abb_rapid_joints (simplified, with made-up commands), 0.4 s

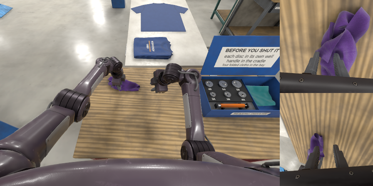R joints 20 -6 4 87 -74 -78 -25, 564 -74 162, 33 30 -89, -92 -8 -37, 30. L joints 53 0 -20 23 -37 -65 -49, 655 135 49, 7 0 -100, 99 -12 7, 31. Torso joints 910. Base. Head 0 56. Camera 129 0 748, 55 0 -83, 0 -100 0
T_ROB_R: MoveAbsJ [19.5,-6.2,3.5,87.0,-74.0,-78.0,-25.1], v10, fine, tool0;
T_ROB_R: g_MoveTo 30.3;
T_ROB_L: MoveAbsJ [52.5,0.0,-19.8,23.2,-37.3,-65.1,-49.0], v10, fine, tool0;
T_ROB_L: g_MoveTo 31.4;
Set_torso [909.5];
Set_base [0.0,0.0,0.0];
Set_head [-0.1,56.1];

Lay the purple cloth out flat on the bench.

T_ROB_L: MoveAbsJ [52.8,-0.3,-20.1,22.1,-36.4,-64.3,-49.7], v20, fine, tool0;
Set_base [0.0,0.1,0.0];
